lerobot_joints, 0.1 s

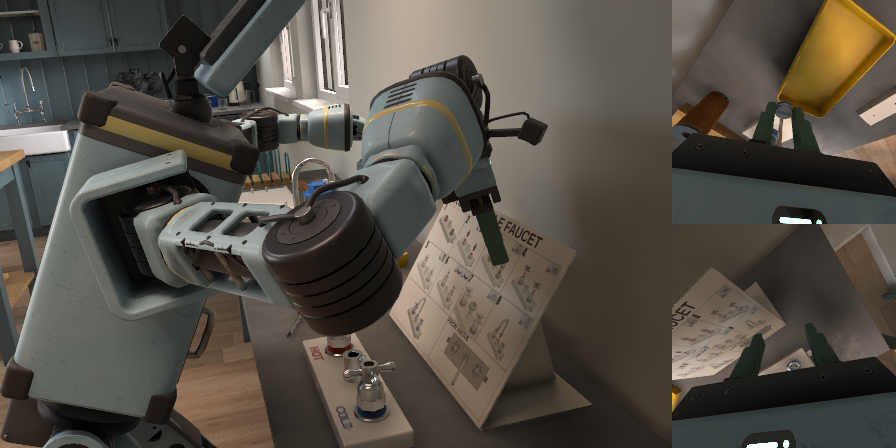R joints 125 67 -74 116 90 -103 71, 466 -355 307, 29 -7 -96, -39 -92 -5, 56. L joints 121 56 -99 71 -92 94 141, 552 496 150, -10 14 -98, -80 -60 0, 23. Torso joints 422. Base. Camera 111 -1017 570, 21 93 -29, 97 -24 -7
{"right_j1.pos": 125.5, "right_j2.pos": 67.4, "right_j3.pos": -74.4, "right_j4.pos": 116.5, "right_j5.pos": 89.6, "right_j6.pos": -102.9, "right_j7.pos": 71.0, "right_grip.pos": 51, "left_j1.pos": 120.6, "left_j2.pos": 56.3, "left_j3.pos": -99.4, "left_j4.pos": 70.8, "left_j5.pos": -92.0, "left_j6.pos": 94.3, "left_j7.pos": 140.8, "left_grip.pos": 21, "t1.pos": 422.1, "forward.pos": 0.0, "left.pos": 0.0, "turn_left.pos": 0.0}

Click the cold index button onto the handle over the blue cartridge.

{"right_j1.pos": 125.5, "right_j2.pos": 67.4, "right_j3.pos": -74.4, "right_j4.pos": 116.5, "right_j5.pos": 89.6, "right_j6.pos": -102.8, "right_j7.pos": 71.0, "right_grip.pos": 51, "left_j1.pos": 120.6, "left_j2.pos": 56.3, "left_j3.pos": -99.4, "left_j4.pos": 70.8, "left_j5.pos": -92.0, "left_j6.pos": 94.3, "left_j7.pos": 140.8, "left_grip.pos": 0, "t1.pos": 422.1, "forward.pos": -2.5, "left.pos": -24.9, "turn_left.pos": 0.0}
